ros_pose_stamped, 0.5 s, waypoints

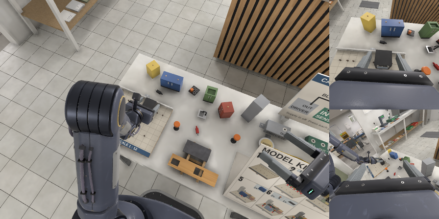R 420 -137 1182, 43 86 -27, 81 -50 -31, 110. L 503 297 906, 79 0 -62, 0 -100 0, 70. Base. Camera 176 69 1687, 38 18 -91, 43 -90 0
right_pose: {position: {x: 0.4197, y: -0.1369, z: 1.1819}, orientation: {x: -0.737, y: -0.304, z: -0.454, w: 0.397}}
right_gripper: {position: 0.1100}
left_pose: {position: {x: 0.5027, y: 0.2969, z: 0.9062}, orientation: {x: -0.900, y: 0.001, z: -0.437, w: 0.002}}
left_gripper: {position: 0.0705}
base: {forward: 0.0000, left: 0.0000, turn_left: 0.000}

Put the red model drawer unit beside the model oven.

right_pose: {position: {x: 0.4198, y: -0.1376, z: 1.1818}, orientation: {x: -0.737, y: -0.304, z: -0.454, w: 0.397}}
left_pose: {position: {x: 0.5679, y: 0.2342, z: 0.9424}, orientation: {x: -0.914, y: -0.051, z: -0.401, w: 0.025}}
